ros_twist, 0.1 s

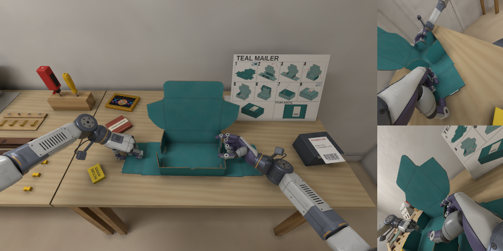R 539 -118 77, -1 100 -3, 100 1 0, 47, tips 18 4 124, 15 89 125, 6 43 74, -10 40 66, -21 39 59. L 531 236 -2, 1 -12 -99, 1 99 -12, 25, tips 16 -19 106, 17 -74 108, 7 -44 74, -10 -41 66, -21 -39 59. Base. Head 0 48. Camera 124 1 652, 67 0 -74, 0 -100 0

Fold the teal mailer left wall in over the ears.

right_twist: {linear: {x: 0.000, y: 0.000, z: 0.000}, angular: {x: 0.00, y: 0.00, z: 0.00}}
right_gripper: {position: 0.051}
right_thumb: {thumb_x: 0.000, thumb_y: 0.000, thumb_z: 0.000}
right_index: {index_x: 0.000, index_y: 0.000, index_z: 0.000}
right_middle: {middle_x: 0.000, middle_y: 0.000, middle_z: 0.000}
right_ring: {ring_x: 0.000, ring_y: 0.000, ring_z: 0.000}
right_little: {little_x: 0.000, little_y: 0.000, little_z: 0.000}
left_twist: {linear: {x: -0.008, y: -0.026, z: -0.001}, angular: {x: 0.00, y: 0.00, z: 0.00}}
left_gripper: {position: 0.025}
left_thumb: {thumb_x: 0.000, thumb_y: 0.000, thumb_z: 0.000}
left_index: {index_x: 0.000, index_y: 0.000, index_z: 0.000}
left_middle: {middle_x: 0.000, middle_y: 0.000, middle_z: 0.000}
left_ring: {ring_x: 0.000, ring_y: 0.000, ring_z: 0.000}
left_little: {little_x: 0.000, little_y: 0.000, little_z: 0.000}
cmd_vel: {linear: {x: 0.000, y: 0.000}, angular: {z: 0.00}}
head: {pan: 0.00, tilt: 0.00}
